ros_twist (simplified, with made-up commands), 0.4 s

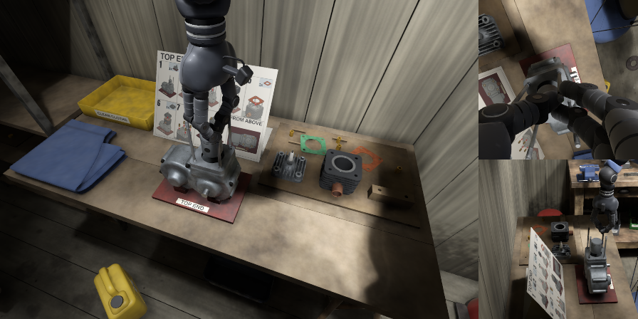R 499 146 286, 0 0 -100, -87 50 0, 0, tips 0 -9 175, 15 10 178, -15 1 175. Base. Camera 133 15 606, 66 15 -74, 21 -98 0

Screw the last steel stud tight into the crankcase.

twist: {linear: {x: 0.006, y: -0.013, z: -0.001}, angular: {x: -0.01, y: 0.02, z: -1.83}}
gripper: {position: 0.000}
thumb: {thumb_x: 0.000, thumb_y: 0.000, thumb_z: 0.000}
index: {index_x: 0.000, index_y: 0.000, index_z: 0.000}
middle: {middle_x: 0.000, middle_y: 0.000, middle_z: 0.000}
cmd_vel: {linear: {x: 0.000, y: 0.000}, angular: {z: 0.000}}
